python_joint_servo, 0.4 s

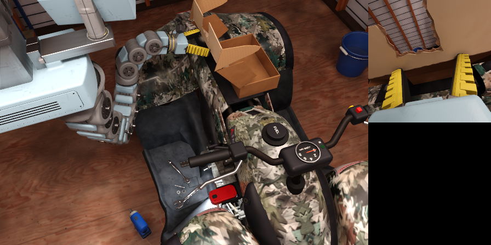R joints -62 8 -4 34 -65 -31 13, 584 320 1076, 96 0 -30, 0 -100 0, 92. Torso joints 348. Camera 266 -609 1951, 12 55 -83, 95 -30 -6
arm.servo_j([-1.078, 0.142, -0.077, 0.600, -1.127, -0.538, 0.223])
arm.gripper.move(0.092)
torso.move(0.348)

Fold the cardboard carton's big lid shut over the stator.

arm.servo_j([-0.848, 0.239, -0.115, 0.546, -0.985, -0.604, 0.103])
